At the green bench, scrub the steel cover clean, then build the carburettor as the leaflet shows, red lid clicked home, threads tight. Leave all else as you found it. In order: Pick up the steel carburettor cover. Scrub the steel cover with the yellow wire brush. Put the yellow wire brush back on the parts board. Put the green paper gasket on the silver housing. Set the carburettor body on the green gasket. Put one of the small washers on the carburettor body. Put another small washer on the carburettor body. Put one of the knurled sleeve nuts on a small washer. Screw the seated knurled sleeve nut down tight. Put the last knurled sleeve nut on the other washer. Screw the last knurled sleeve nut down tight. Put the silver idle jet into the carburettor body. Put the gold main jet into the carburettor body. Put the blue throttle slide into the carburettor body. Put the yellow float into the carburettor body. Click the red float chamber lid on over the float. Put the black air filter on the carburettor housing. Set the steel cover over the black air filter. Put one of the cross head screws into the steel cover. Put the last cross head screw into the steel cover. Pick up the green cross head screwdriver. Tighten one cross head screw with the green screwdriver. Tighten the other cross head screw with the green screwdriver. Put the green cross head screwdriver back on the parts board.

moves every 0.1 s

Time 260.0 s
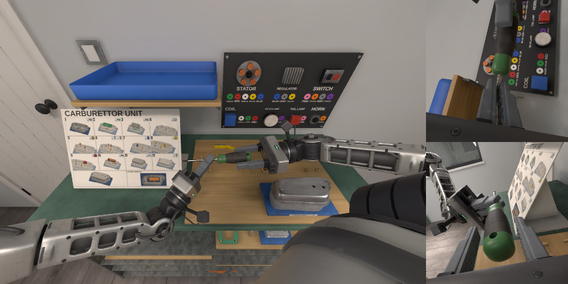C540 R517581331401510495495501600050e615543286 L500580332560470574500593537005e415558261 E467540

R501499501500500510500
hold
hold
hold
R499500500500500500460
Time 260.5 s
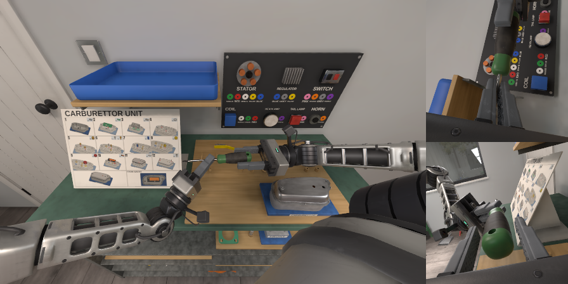C540 R518581331400501495495500600050e614540290 L500580332560470574500593537005e415558261 E467540

R500500500500500500460
R500500500500500500490
R500499500500500500490
R500500500500500500490
hold
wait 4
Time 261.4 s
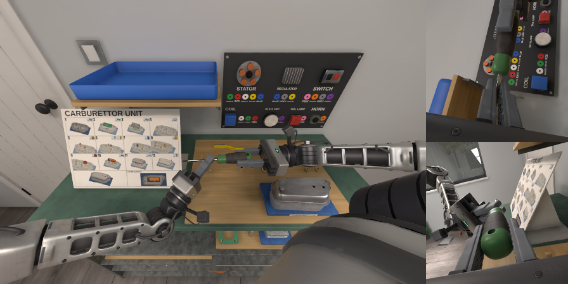C540 R518581331400501495495500600032e614540291 L500580332560470574500593537005e415558261 E467540

L500500500500500500525
hold
hold
hold
L498501497
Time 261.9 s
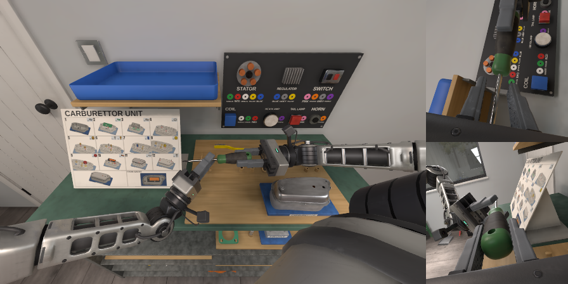C540 R518581331400502495495500600032e614540291 L500580332560470574500593537030e415558261 E467540

L492504490
R502497500500499498500 L485508482
R507493503501495492500e503490497 L478511473
R514488506502491486500e503484498 L473513466
R522482509503486479500e502486498 L470514464e473507471
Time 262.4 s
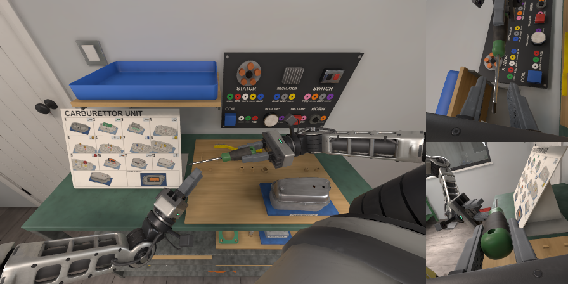C540 R521578332402513488488500599032e615537290 L491585321560470574500593537030e406559254 E467540

R529477512505483473500 L470515463e473511465
R536473516509482469500 L470516462e474512460
R539472518511481467500 L472514464e478511460
R539471519513481469500 L478511472e484508467
R536473518513482473500 L485508482e490504479
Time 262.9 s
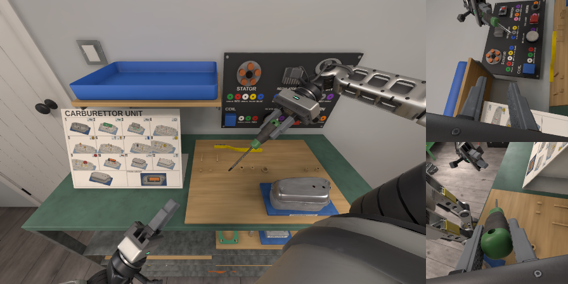C540 R541564341436569467454500589032e612532296 L476593302560470574500593537030e394564234 E467540

R527479514511486480500 L493504492
R517486509508491487500 L498501498
R509493504504495494500
R504497501502497498500
hold
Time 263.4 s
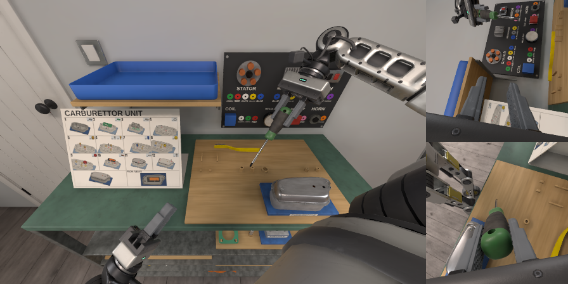C540 R548558345452582467443500582032e609531302 L475593301560470574500593537030e393564232 E467540

R499499500
hold
hold
R502498495501492498500
R504496489504482495500
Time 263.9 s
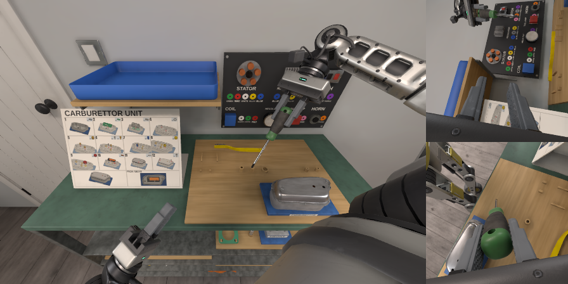C540 R548558343457583465437500577032e608531303 L475593301560470574500593537030e393564232 E467540

R506494483508471493500
R507493480510465492500
R506494485508474494500
R503497493504487498500
R502500498501495500500
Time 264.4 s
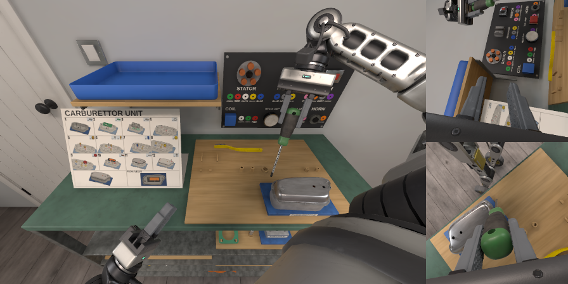C540 R551555337480591463411499545032e607529306 L475593301560470574500593537030e393564232 E467540

R501500498501496500500
R500500497501496499500
R500499497501496499500
R501499498501496500500
R501500498501496500500
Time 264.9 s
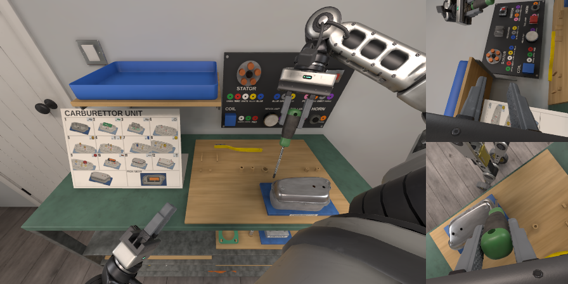C540 R551555335484592464408499538032e606529306 L475593301560470574500593537030e393564232 E467540

R501500498502496500500
R501499498502496499500
R501499498501496499500e501497500
R501499498501495500500
R501500497501496500500
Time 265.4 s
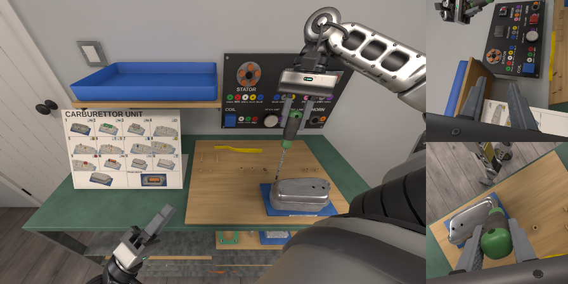C540 R552556334487593465405499531032e607529305 L475594301560470574500593538030e393564232 E467540

R501500497502496500500e500502500
R500499498502496499500e500501499
R500499498501496499500
R501499498501495500500
R501499498501495500500
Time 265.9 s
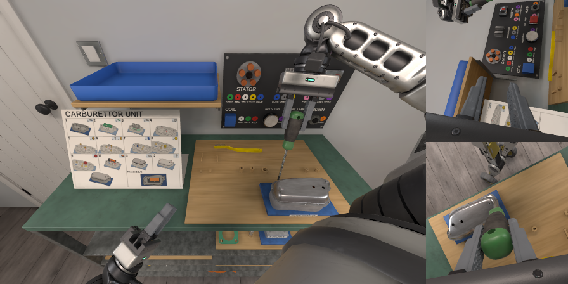C540 R552556333490594467403498524032e607529305 L475594301560470574500593537030e393564232 E467540

R501499498501496499500e500500498
R501499498501496499500
R501500497501496499500e501492496 Le497504499
R501499496503493500500
R503498488509477500500
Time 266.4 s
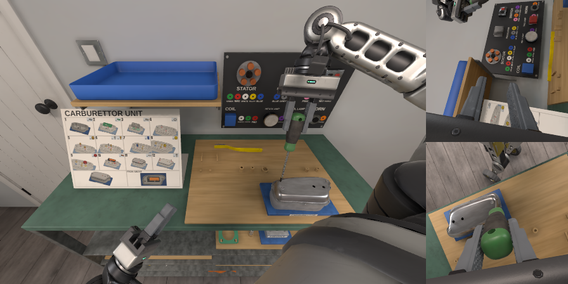C540 R553556332493595469401498517032e607528304 L475593301560470574500593537030e393565232 E467540

R504495480516459501500e512458472
R505500473520446502500e515448458
R503503472520443503500
R501504479514459505500
R501504489507475506500
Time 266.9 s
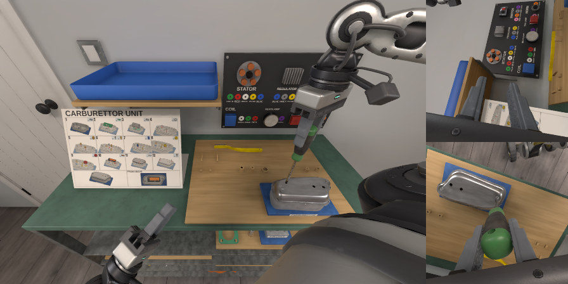C540 R555557321501600496417499444032e614512286 L475593301560470574500593537030e393564232 E467540

R502503494504485503500
R500501497502493501500
hold
hold
hold
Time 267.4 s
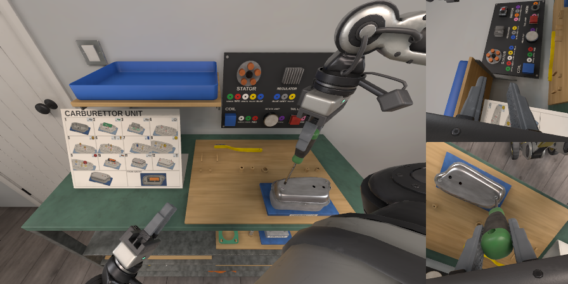C540 R555558320499600499423499436032e615511281 L475593301560470574500593537030e393564232 E467540

R501507500500500501500
R501513500
R501514500
R500511500500503500500
R500507500500517500500
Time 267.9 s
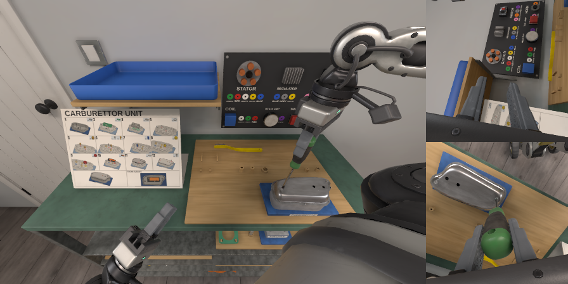C540 R555563320499600499421498439032e615511280 L475593301560470574500593537030e393564232 E467540

R499504500500533500500
R499504500500541500500
R500504500499543500500
R500504500499544501500
R500504500500544500500
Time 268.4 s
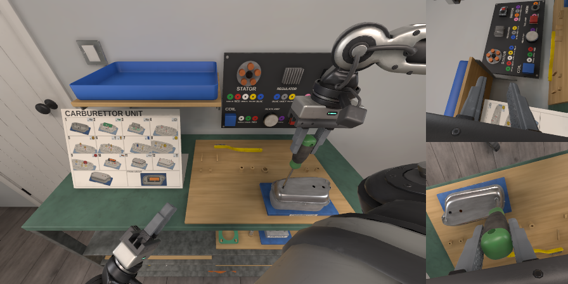C540 R555563320498600500400498509032e615506278 L475593301560470574500593537030e393564232 E467540

R499504500500543500500
R499504500500543500500
R500504501500544500500
R500504501500545500500
R500504501500549500500
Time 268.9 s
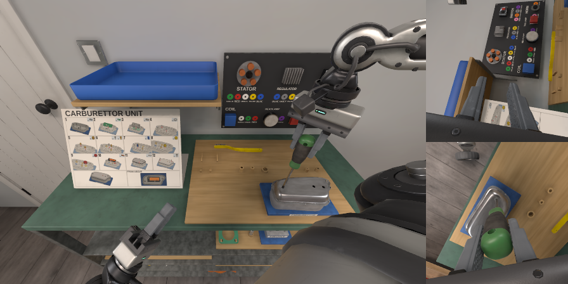C540 R555563320499600501437499578032e613500276 L475593301560470574500593537030e393564232 E467540

R500504500500553500500e491480494
R500504500500555500500e489477494
R500504500500556500500e488478495
R500504501500556500500e487479496
R500504501500556500500e492488499
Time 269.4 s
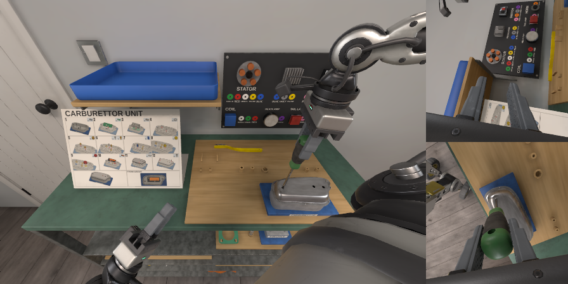C540 R555564320499600501531499595032e607489273 L475593301560470574500593537030e393564232 E467540

R500503500500556500500e495494501
R500503500500556500500e497497502
R500503500499556500500e498499503
R500503500499556500500e499500504
R501503500499556500500e500501504
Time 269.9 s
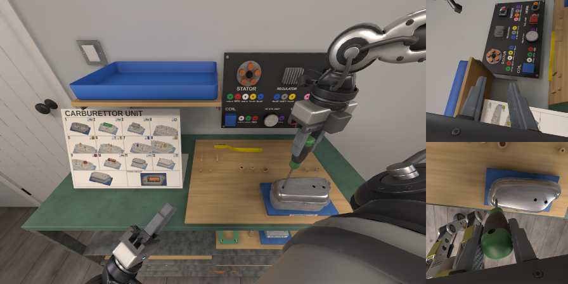C540 R555564320501600501594499533032e606488273 L475593301560470574500593537030e393564232 E467540

R500503500499556500500e500501504
R500503500499556499500e498498503
R500503500499556499500e499500503
R500503499499557500500e498498501
R500503499499556500500e499499501
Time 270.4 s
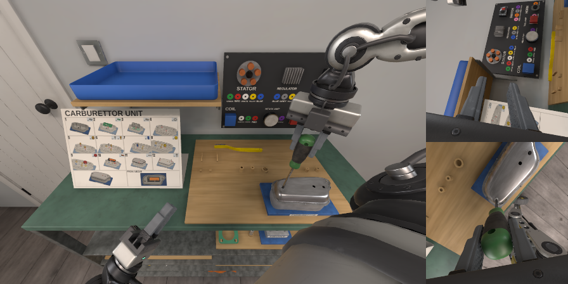C540 R555564320501600499578499438032e605487274 L475593301560470574500593537030e393564232 E467540

R500503499499556500500e502502502
R500503500499556500500e501501502
R500503500499556500500e499499501
R500503499499552500500
R499503499499534500500e495493499
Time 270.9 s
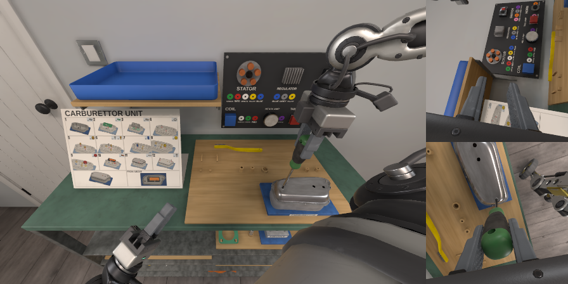C540 R555564320500600499491499400032e604485273 L475593301560470574500593537030e393564232 E467540

hold
hold
R500503500
R500502500 L500500500
R500497500
R500493499500496500500
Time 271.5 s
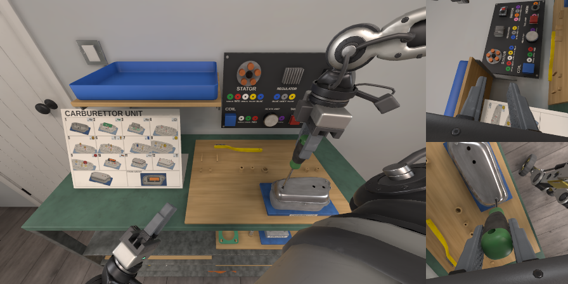C540 R555563320500600498479498402032e604485273 L475593301560470574500593537030e393564232 E467540

R500492499500476500500
R500495500500454500500
R500499501500443500500
R500500501500441500500
R500500500500441501500
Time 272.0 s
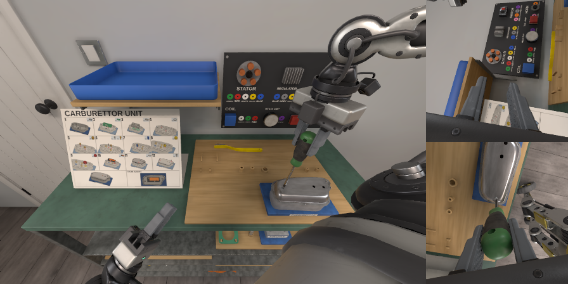C540 R555561320501600498553498415032e609493275 L475593301560470574500593537030e393564232 E467540

R500500500501441501500
R500501500501441500500
R500501500500441500500
R499500500500440500500
R500500500500440500500
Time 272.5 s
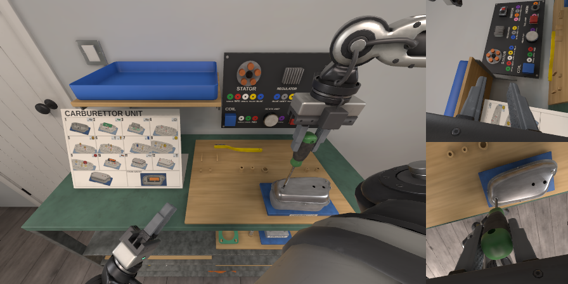C540 R555562320501600500600499507032e613504278 L475593301560470574500593537030e393564232 E467540

R500500499500441500500
R500500500500441501500e505518504
R500500500500440501500
R500500500500440500500
R500500500501440500500
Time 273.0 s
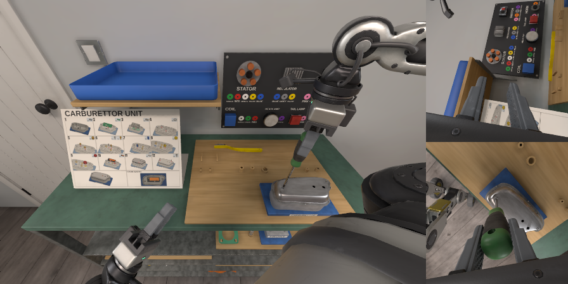C540 R555562320500600501540499592032e616512280 L475593301560470574500593537030e393564232 E467540

R500500500501441500500
R500500500500441500500
R500500500500440500500
R500500500500440500500
R500500500500440500500
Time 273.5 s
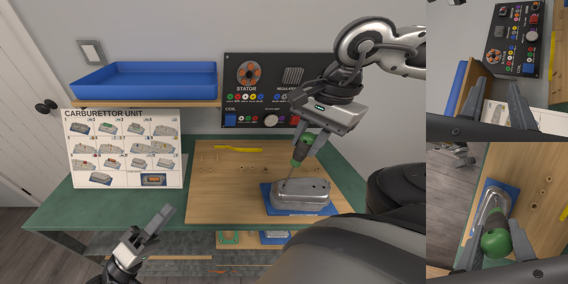C540 R555562320499600501438498578032e616516281 L475593301560470574500593537030e393564232 E467540

R500500500500441500500
R499501500500445500500e501508504
R500505500500464500500
R500509500500490500500
R500507500500522500500
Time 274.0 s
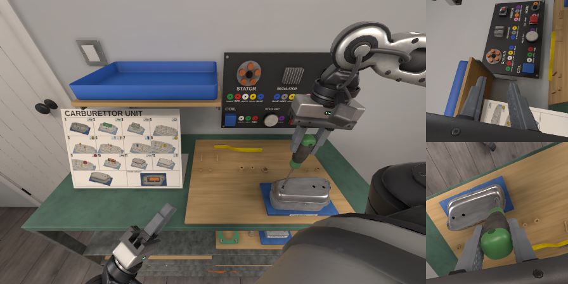C540 R555564320498600500401498516032e617519282 L475593301560470574500593537030e393564232 E467540

R500503500500546500500
R500503500500558500500e500495496
R500503500500560500500
R500503500500560500500
R500503500500561500500
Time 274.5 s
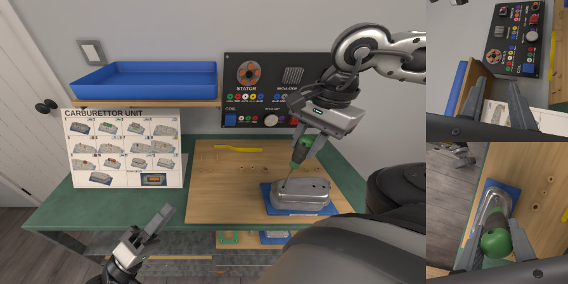C540 R555564320499600501456499590032e616515281 L475593301560470574500593537030e393564232 E467540

R500503501500561500500e499494499
R500503501500561500500
R500503501500561500500
R500503500500561500500
R500503500500561499500
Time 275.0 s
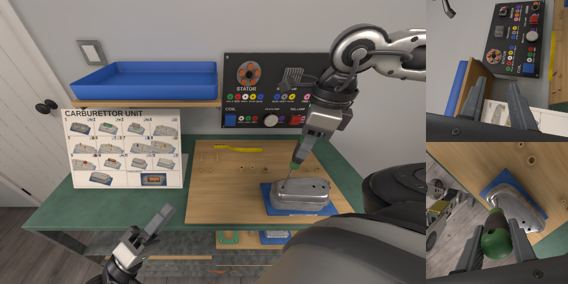C540 R555564320500600501560499580032e616511280 L475593301560470574500593537030e393564232 E467540

R500503500500561499500
R501503501500561500500
R501503501500560500500e497490498
R501503500499560499500
R500503500499561499500
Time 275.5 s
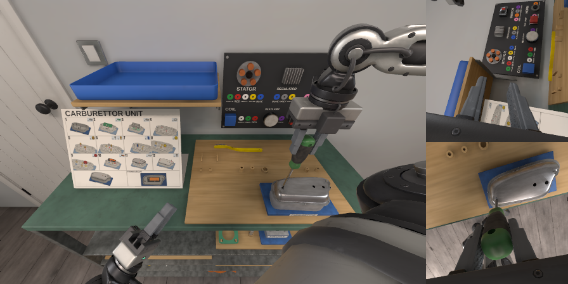C540 R555564320501600500599499485032e614505279 L475593301560470574500593537030e393564232 E467540

R500503500500561499500
R500503500500561499500
R501503500499561500500
R501503500499561500500
R500503499499561499500e491481495
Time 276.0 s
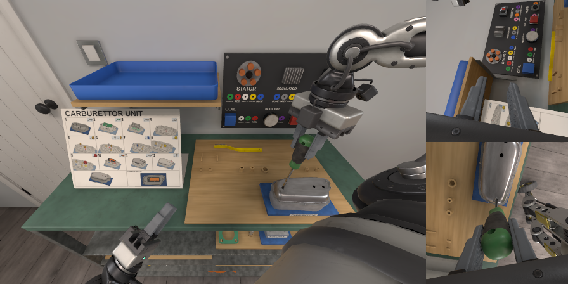C540 R555564320500600499532499405032e610495276 L475593301560470574500593537030e393564232 E467540

R500503499499557499500
R500503500499536500500
R500503500499514500500
hold
R500503499500501500500
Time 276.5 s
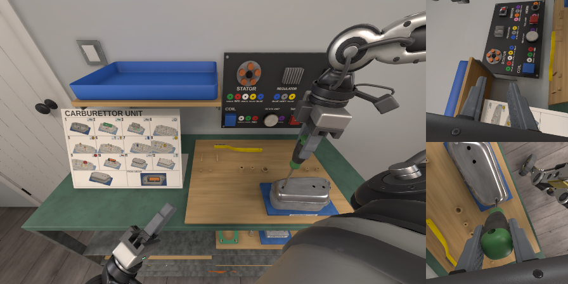C540 R555564320500600498479498402032e607490275 L475593301560470574500593537030e393564232 E467540

hold
hold
R500497500
R500493500499496500500
R500492500500476500500
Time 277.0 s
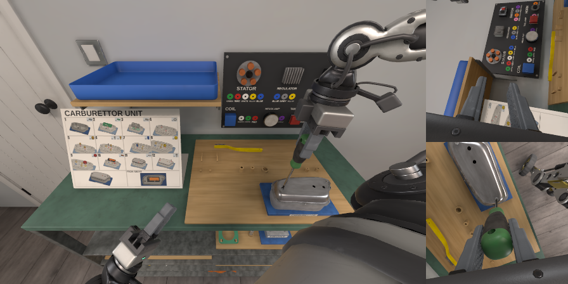C540 R555563320500600499480499402032e607490274 L475593301560470574500593537030e393564232 E467540

R500496500500455500500
R500499500500443500500
R500500501500441500500
R500500500501441500500
R500500500500441500500
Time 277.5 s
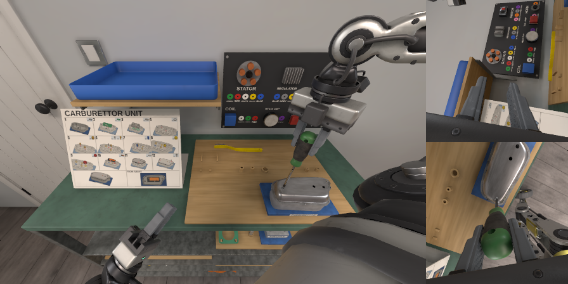C540 R555561320501600499570499428032e612500277 L475593301560470574500593537030e393564232 E467540

R500500500500440500500e507521508
R500500501500440501500
R500500500500441501500
R500500499500441500500
R499500500501440500500
